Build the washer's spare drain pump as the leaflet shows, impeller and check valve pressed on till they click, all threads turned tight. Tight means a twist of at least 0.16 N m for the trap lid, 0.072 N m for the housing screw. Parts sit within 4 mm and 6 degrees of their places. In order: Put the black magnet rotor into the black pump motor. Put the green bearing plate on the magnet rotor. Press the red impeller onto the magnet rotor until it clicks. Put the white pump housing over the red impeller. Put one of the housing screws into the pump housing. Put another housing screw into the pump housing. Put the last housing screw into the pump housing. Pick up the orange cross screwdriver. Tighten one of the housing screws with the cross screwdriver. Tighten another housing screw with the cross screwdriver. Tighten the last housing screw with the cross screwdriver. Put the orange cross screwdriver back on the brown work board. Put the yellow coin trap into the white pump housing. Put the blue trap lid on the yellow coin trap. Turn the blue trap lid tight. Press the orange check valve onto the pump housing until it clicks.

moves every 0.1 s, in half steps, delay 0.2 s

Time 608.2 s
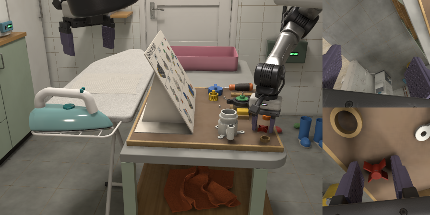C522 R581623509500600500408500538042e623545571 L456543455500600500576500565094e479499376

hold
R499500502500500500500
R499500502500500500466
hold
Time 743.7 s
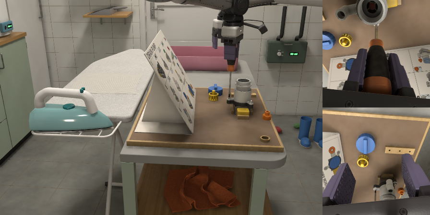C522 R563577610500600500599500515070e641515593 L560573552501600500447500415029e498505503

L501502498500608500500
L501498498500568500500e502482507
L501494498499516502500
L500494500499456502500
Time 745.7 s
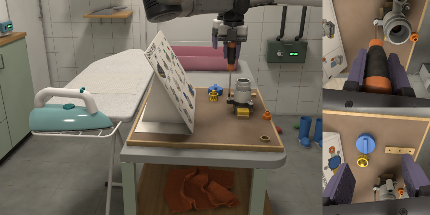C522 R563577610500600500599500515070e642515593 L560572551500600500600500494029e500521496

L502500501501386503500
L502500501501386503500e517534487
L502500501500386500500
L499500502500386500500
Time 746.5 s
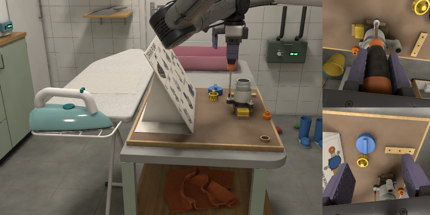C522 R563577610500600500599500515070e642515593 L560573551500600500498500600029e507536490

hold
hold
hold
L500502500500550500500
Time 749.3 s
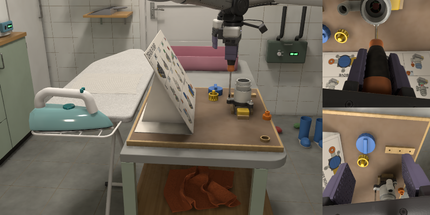C522 R563577610500600500599500515070e641515593 L560573552501600500463500407029e498506502

L500502500500578500500
L500502500500578500500
L500502500500574500500
L500502500500556500500e504484508
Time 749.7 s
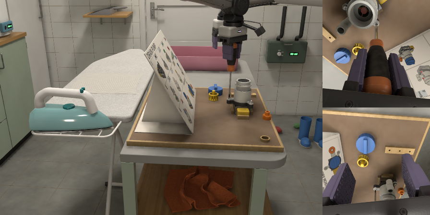C522 R563577610500600500599500515070e641515593 L560573552500600500414500448029e498502504

L500502500502538501500
L500500500500488500500
hold
hold
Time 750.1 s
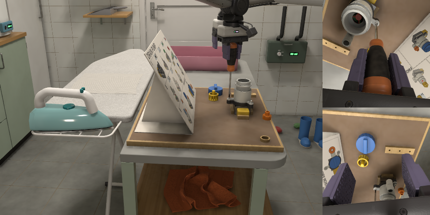C522 R563577610500600500599500515070e641515593 L560573552501600500405501468029e498500505

hold
hold
L503498499502496501500
L503496499501492503500
L503494499
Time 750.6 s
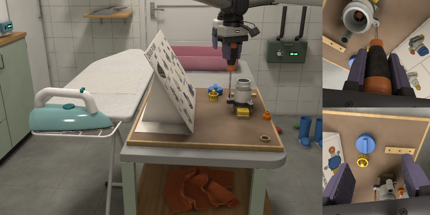C522 R563577610500600500599500515070e641515593 L560573552501600500407500463029e498500505

L500494500
L500496500500506500500
L500498500500512500500
L500498500500514500500
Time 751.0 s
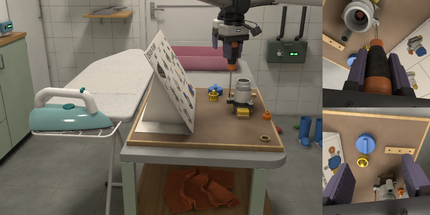C522 R563577610500600500599500515070e641515593 L560572552500600500408500461029e498500505

L500498500500512500500
L500496500500508500500
L500496500
hold
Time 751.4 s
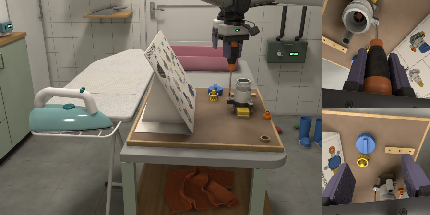C522 R563577610500600500599500515070e641515593 L560572552500600500405500470029e498499505

hold
L500492500500454500500
L499486497500406500500
L497488489500388500500
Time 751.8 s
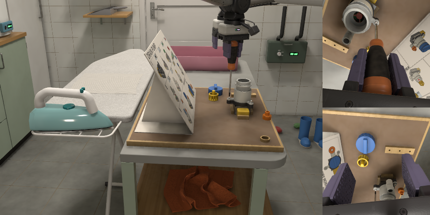C522 R563577610500600500599500515070e641515593 L560571552500600500409500458029e498500505

L498494480500388500500
L500498473500386500500
L506498468500386500500
L512498464500388500500
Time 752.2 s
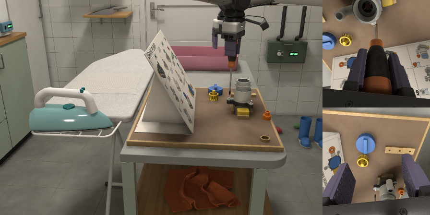C522 R563577610500600500599500515070e641515593 L560569548500600500471500404029e495505501

L520498464500388500500e499532485
L529498467500386500500
L538498474500386500500
L543500482500386500500
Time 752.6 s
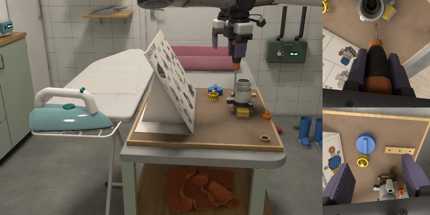C522 R563577610500600500599500515070e641515593 L564569540500600500552500415029e495512497

L543502491500386500500
L540502500500388500500
L536502507500388500500e540544500
L527502509500386500500e537542497
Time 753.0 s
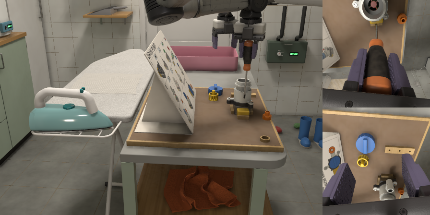C522 R563577610500600500599500515070e641515593 L573569538500600500598500482029e502523496

L520502511500386500500
L511504506500388500500
L505504504500388500500e524538483
L502506501499386502500e514522488
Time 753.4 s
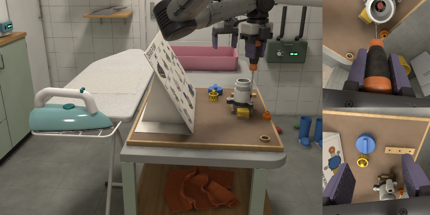C522 R563577610500600500599500515070e641515593 L577569540500600500579500562029e510533495

L501506503501394503500
L500504500502434501500
L501502498e501506496
L498500499500496500500
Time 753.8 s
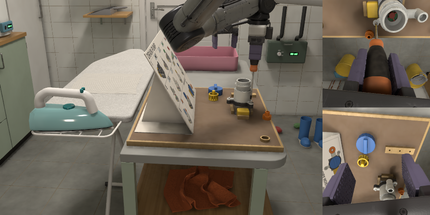C522 R563577610500600500599500515070e641515593 L578571540500600500522500597029e513538492

hold
hold
L500502500
L500504500
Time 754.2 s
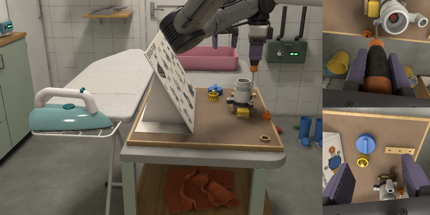C522 R563577610500600500599500515070e641515593 L578571540500600500518500598029e513538492

L500506500
L500506500
L500504500
L498504499
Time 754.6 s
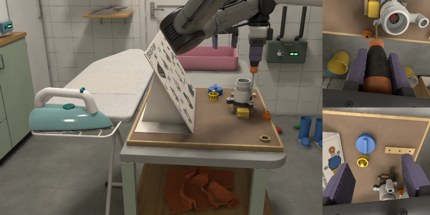C522 R563577610500600500599500515070e641515593 L578572540500600500518500598029e513539491

L498504499
hold
hold
L498504499499548502500
L498504499499596502500
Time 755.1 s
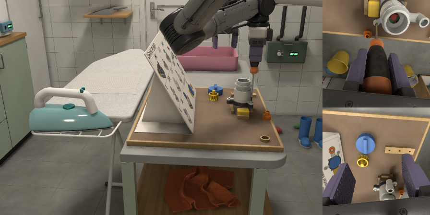C522 R563577610500600500599500515070e642515593 L578572540501600500518500598029e513539491

L498504499500616500500e474450527
L498504499502618501500
L498504499501618503500
L498504499501618503500
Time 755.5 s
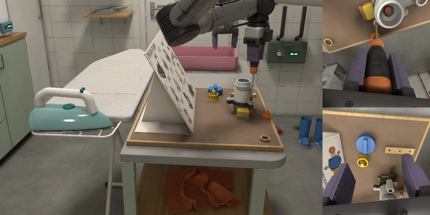C522 R563577610500600500599500515070e641515593 L578572540501600500575499566029e508530496

L498504499501618503500e488452525
L498504499502618501500
L497504501501618503500
L497504501501618503500
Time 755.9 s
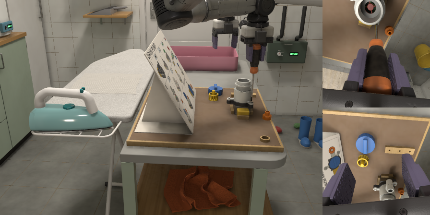C522 R563577610500600500599500515070e641515593 L577572540501600500599499485029e505520501

L497504501501616503500e498456520
L497504501502618501500
L499504502501618503500
L499504502501618503500
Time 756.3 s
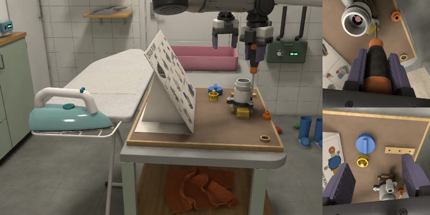C522 R563577610500600500599500515070e641515593 L577572540501600500553499415029e504511505

L499504502502618501500
L498504499502618501500e505460516
L500504500502618501500
L500504500501618503500
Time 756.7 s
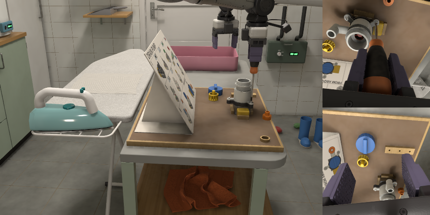C522 R563577610500600500599500515070e641515593 L577572540501600499469500405029e505503508

L500504500501616503500
L500504500502618501500
L500504500500618500500
L500502500499608502500
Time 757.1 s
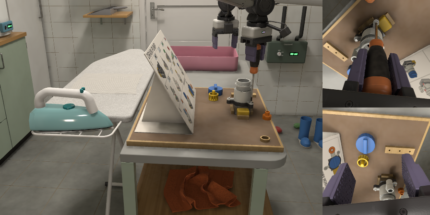C522 R563577610500600500599500515070e641515593 L577572540501600500407501462029e507497511

L500498500499568502500e508478509
L498496499500518500500
L498494499499458502500
L500496500499410502500
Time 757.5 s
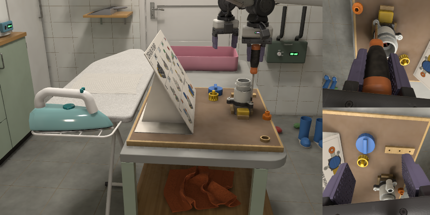C522 R563577610500600500599500515070e641515593 L578572540501600500403501524029e508493512

L500500500501388503500
L498500499502386501500e494522492
L498500499500386500500
L500500500500386500500
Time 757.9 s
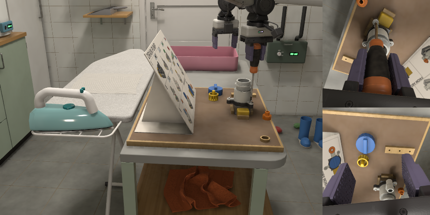C522 R563577610500600500599500515070e641515593 L577572540500600500408500460029e506498511

L500500500500384500500
L500500500500386500500
L500500500500386500500
L501500498502386501500
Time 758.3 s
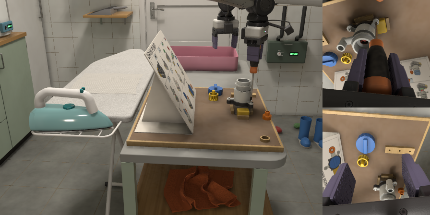C522 R563577610500600500599500515070e641515593 L577572540500600500460500408029e505503509

L501500498502384501500e500530487
L500500500500384500500
L500500500500386500500
L501500498500386500500
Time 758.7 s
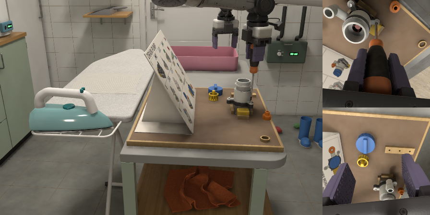C522 R563577610500600500599500515070e641515593 L577572540500600500553500415029e505512505

L503500499500386500500
L503502499500386500500e507538483
L500500500500384500500
L500500500500386500500
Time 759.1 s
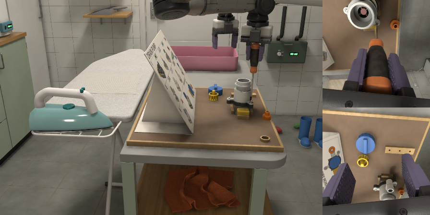C522 R563577610500600500599500515070e641515593 L577572540500600500599500484029e506521501

L500500500500386500500
L502500501500386500500
L502500501500386500500e519542479
L502500501501392503500
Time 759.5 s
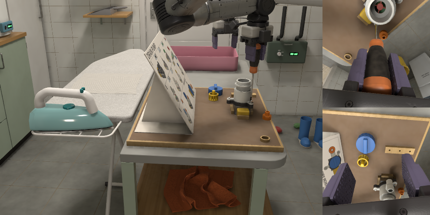C522 R563577610500600500599500515070e641515593 L577572540500600500577500564029e509531495

L500504500501432503500
L500508500500484500500
L498506499500544500500
L498502499500590500500
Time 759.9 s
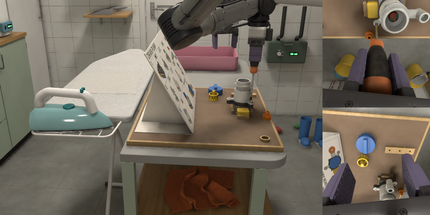C522 R563577610500600500599500515070e642515593 L578572540500600500526500597029e512537492

L498502499499612502500e477450526
L498502499499616502500
L498502499499616502500
L498502499501616503500
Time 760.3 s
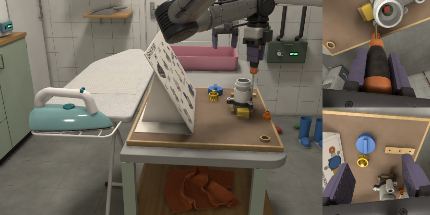C522 R563577610500600500599500515070e641515593 L578572540501600500579499561029e508528497

L498502499502614501500e488452524
L497502501500614500500
L497502501501614503500
L500502500501614503500
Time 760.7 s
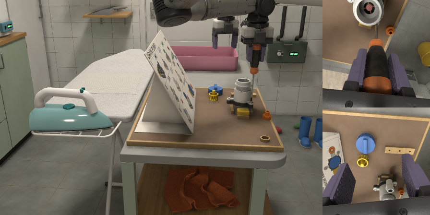C522 R563577610500600500599500515070e641515593 L577572540501600500598499480029e505518502

L497502501501616503500
L497502501502616501500e502458520
L497502501502614501500
L499502502501614503500
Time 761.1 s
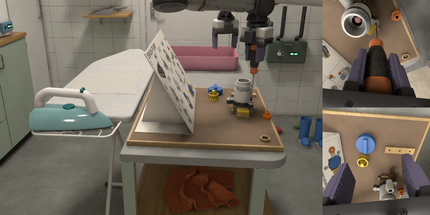C522 R563577610500600500599500515070e641515593 L577572540501600500549499413029e505510505

L499502502501614503500
L500502500501616503500
L500502500502616501500e508466515
L500502500502614501500
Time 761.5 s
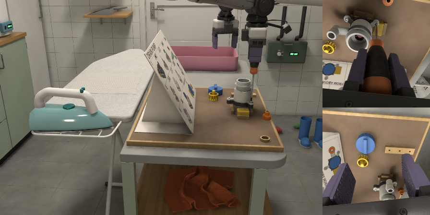C522 R563577610500600500599500515070e641515593 L577573540501600499466500406029e505503509

L499502502499614502500
L500502500501616503500
L500502500502616501500
L500502500500606500500e511472512
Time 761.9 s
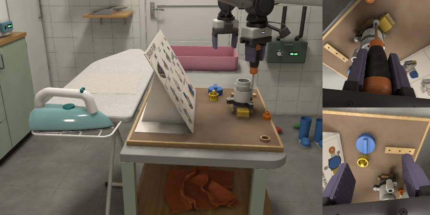C522 R563577610500600500599500515070e641515593 L577573541501600499407500464029e507496511

L500498500499566502500
L500496500501524503500
hold
L497496501
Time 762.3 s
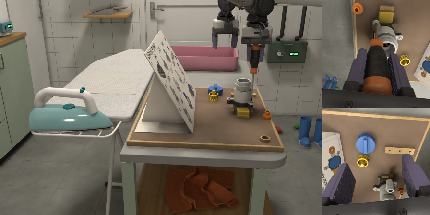C522 R563577610500600500599500515070e642515593 L578572540501600500403501524029e508492513

hold
L500498500
L500500500500492500500
L500500500500454500500
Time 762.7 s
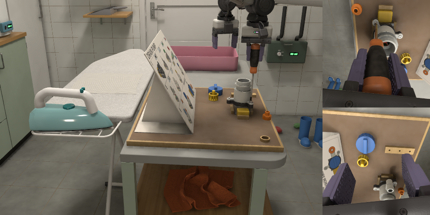C522 R563577610500600500599500515070e642515593 L577572541500600500403500525029e508492513

L500500500502410501500
L500500500502390501500
L500500500500386500500
L498500499500384500500e491526489
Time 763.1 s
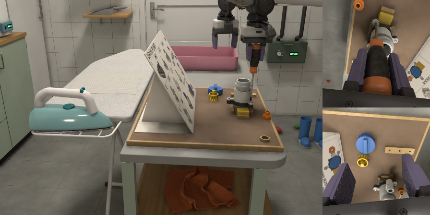C522 R563577610500600500599500515070e641515593 L577572540500600500402500481029e507496511

L498500499500384500500
L500500500500386500500
L500500500500386500500
L500500500500386500500e497528489
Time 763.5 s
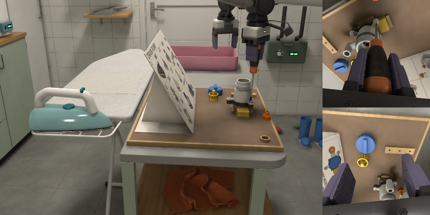C522 R563577610500600500599500515070e641515593 L577572540500600500451500413029e505502509

L501500498500386500500
L501500498500384500500
L501500498500384500500
L500500500499386502500
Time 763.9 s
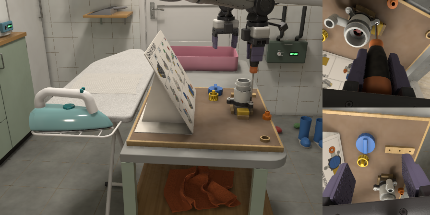C522 R563577610500600500599500515070e641515593 L577572540500600500533500406029e505509506

L500500500499386502500e502534486
L500500500502386501500
L500500500502386501500
L502500501500386500500
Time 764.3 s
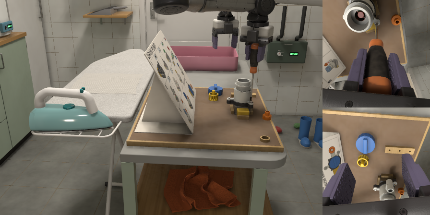C522 R563577610500600500599500515070e642515593 L577572540500600500593500464029e505517502

L502500501500384500500e511542480
L501502498502384501500
L500500500502386501500
L502500501500386500500e518544476
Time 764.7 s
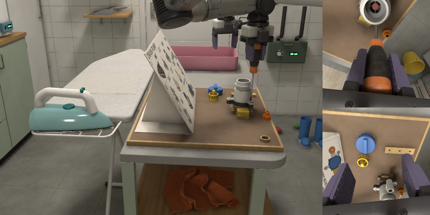C522 R563577610500600500599500515070e641515593 L577572540500600500588500547029e508527498

L502500501500394500500
L500504500500434500500
L500508500500484500500
L498506499500542500500
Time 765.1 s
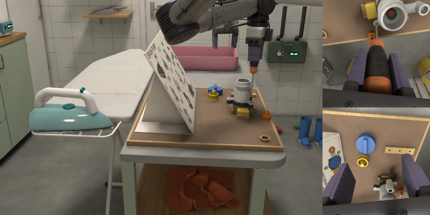C522 R563577610500600500599500515070e641515593 L578572540500600500529500596029e511535493

L498502499499590502500e482460524
L498502499499612502500
L498502499501616503500
L498502499501616503500e486450525
